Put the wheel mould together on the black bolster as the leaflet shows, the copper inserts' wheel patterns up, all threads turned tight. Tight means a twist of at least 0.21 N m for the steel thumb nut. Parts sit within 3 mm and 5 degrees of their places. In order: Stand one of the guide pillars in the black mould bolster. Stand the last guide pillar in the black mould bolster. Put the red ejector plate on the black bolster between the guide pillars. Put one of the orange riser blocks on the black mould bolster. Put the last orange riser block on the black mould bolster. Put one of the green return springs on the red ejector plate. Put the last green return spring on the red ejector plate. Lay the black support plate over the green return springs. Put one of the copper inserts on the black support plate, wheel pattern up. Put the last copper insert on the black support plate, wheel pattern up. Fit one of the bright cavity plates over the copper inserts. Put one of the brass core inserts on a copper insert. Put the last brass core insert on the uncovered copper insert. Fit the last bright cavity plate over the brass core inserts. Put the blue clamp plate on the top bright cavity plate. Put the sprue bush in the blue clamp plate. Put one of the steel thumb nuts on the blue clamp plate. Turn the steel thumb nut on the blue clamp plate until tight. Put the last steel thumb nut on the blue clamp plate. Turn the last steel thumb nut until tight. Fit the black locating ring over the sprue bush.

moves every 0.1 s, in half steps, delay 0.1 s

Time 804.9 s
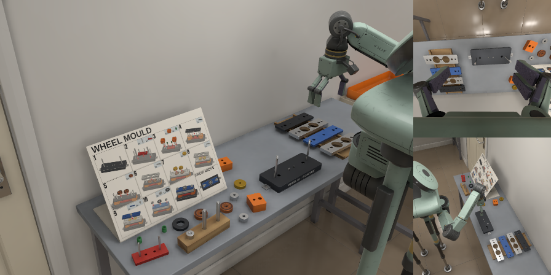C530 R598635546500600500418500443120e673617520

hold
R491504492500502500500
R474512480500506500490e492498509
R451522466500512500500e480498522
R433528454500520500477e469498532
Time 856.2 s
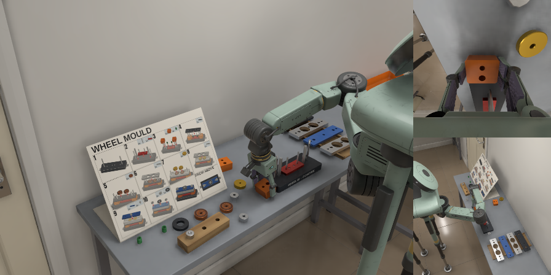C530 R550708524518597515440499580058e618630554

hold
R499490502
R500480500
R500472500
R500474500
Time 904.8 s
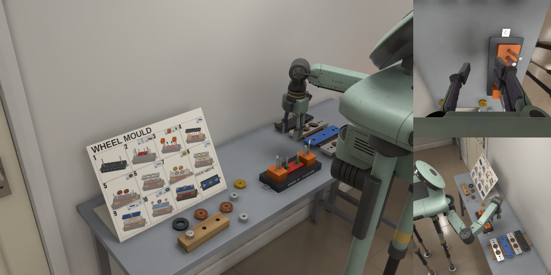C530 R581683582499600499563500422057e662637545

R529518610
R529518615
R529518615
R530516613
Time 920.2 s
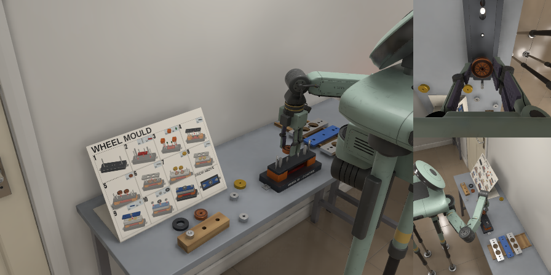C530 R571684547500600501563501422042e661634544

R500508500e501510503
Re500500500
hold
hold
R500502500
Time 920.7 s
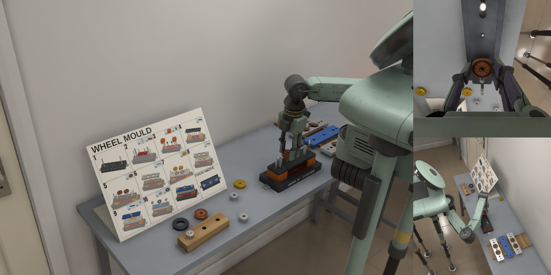C530 R572686547500600501563501422042e661635545

R500508500
R500510500499500502500
R500510500
R500508500
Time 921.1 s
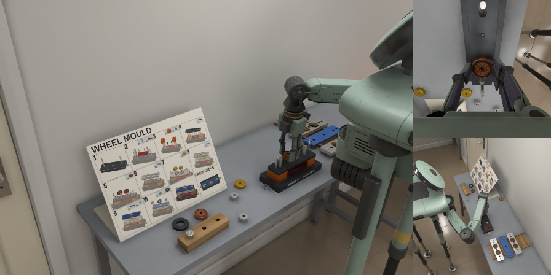C530 R572688547499600501563501422042e662636544

R500508500
R500508500
R500510500
R500510500
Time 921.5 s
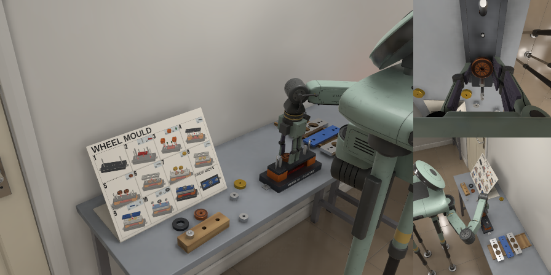C530 R571690547499600501563501422042e662637545

R500510500
R500508500
R500508500
R500508500
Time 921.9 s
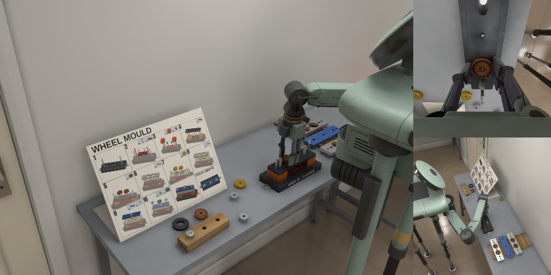C530 R571692547499600501563501422042e662638545

R500508500
R500506500
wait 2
R500500500
hold
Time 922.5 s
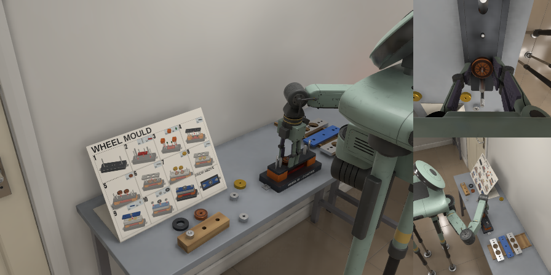C530 R571693547499600501563501422042e662638545

hold
hold
R500500500500500500510
hold
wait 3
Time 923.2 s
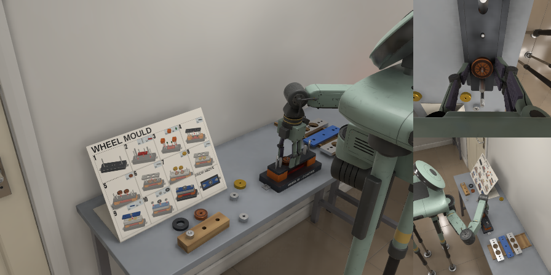C530 R571693547499600501563501422052e662638545

hold
R500478500
R498452499
R495422496500498500500
R487412490498494499500
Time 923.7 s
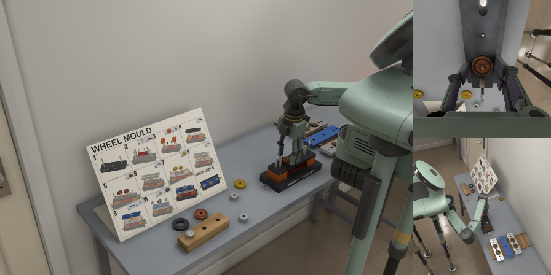C530 R571687547499600501563501422052e661634544

R457436469498484499500
R424470448500476500500e418466545
R406500436500470500500e395476557
R403514432498466499503e385480555
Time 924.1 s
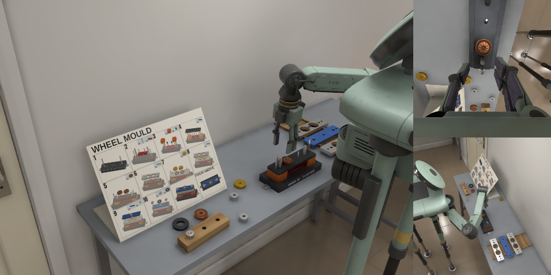C530 R560676540499600501572501431052e647626552

R405522431498464499500e380482547
R405524433500462500500e374488540
R405526433499460502500e371496532
R406526434499458502500e372502524
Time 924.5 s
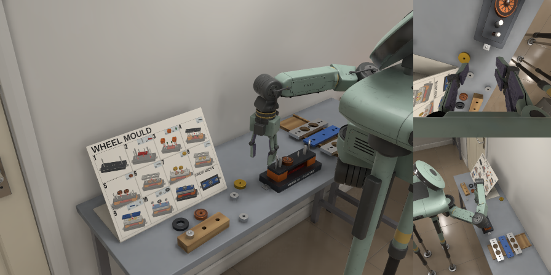C530 R541680526501600501588500452055e621623560

R405526433499458502500e367506515
R406526434499460502500
R405528433499460502500
R406528434499462502500
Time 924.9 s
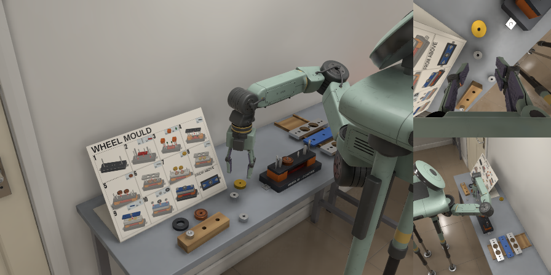C530 R521685512501600500598499479055e593624562

R407530437499464502500
R411534438499466502500e387526474
R423538445499472502500e404530474
R436542455499478502500
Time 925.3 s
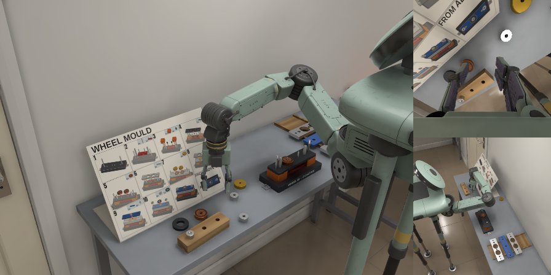C530 R502692499501600500600499505055e569628556

R457542473499484502500
R478538486501490503500
R492524494
R496510498499498502500
